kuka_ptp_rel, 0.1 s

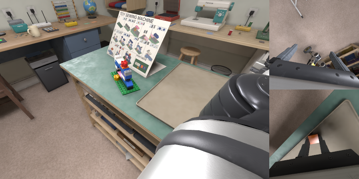R joints 97 115 -105 33 -84 83 35, -34 -787 20, 0 0 -100, -89 46 0, 31. L joints 92 100 -81 113 -86 100 -120, 301 471 123, 0 0 -100, 72 -69 0, 110. Torso joints 325. Base. Head -47 42. Camera 97 -61 405, 51 -54 -67, -73 -68 0

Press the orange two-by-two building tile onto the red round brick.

R: PTP_REL {A1 -2.61, A2 2.12, A3 4.29, A4 5.33, A5 -1.23, A6 1.67, A7 3.24}
R: GRIP(0.2)
L: PTP_REL {A1 0.04, A2 -0.04, A3 0.07, A4 0.06, A5 0.02, A6 0.11, A7 0.10}
